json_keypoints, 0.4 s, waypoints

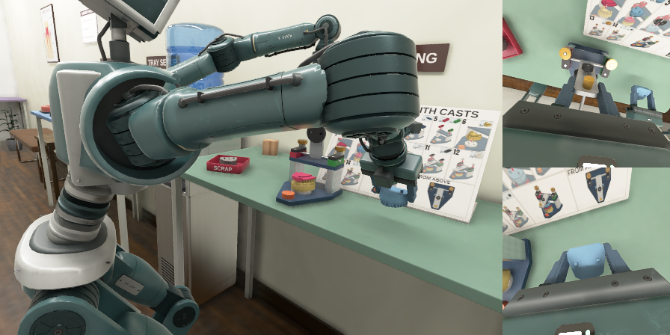R 578 -253 81, 60 23 -77, 36 -93 0, 62. L 534 -4 241, -1 0 -100, 41 -91 0, 40. Base. Camera -4 -703 313, 41 87 -28, 91 -42 4
{"right": {"points": [506.3, -280.8, 172.4, 563.7, -214.9, 80.5, 593.2, -291.5, 80.7]}, "left": {"points": [535.5, -3.5, 360.9, 546.7, -31.4, 240.9, 521.9, 23.5, 240.9]}, "base": [0.0, 0.0, 0.000]}

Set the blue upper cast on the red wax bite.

{"right": {"points": [430.8, -163.5, 201.3, 487.1, -98.0, 109.3, 517.3, -170.0, 109.7]}, "left": {"points": [535.7, -3.6, 360.0, 546.8, -30.7, 240.0, 522.6, 22.8, 240.0]}, "base": [-0.3, 0.1, 0.000]}
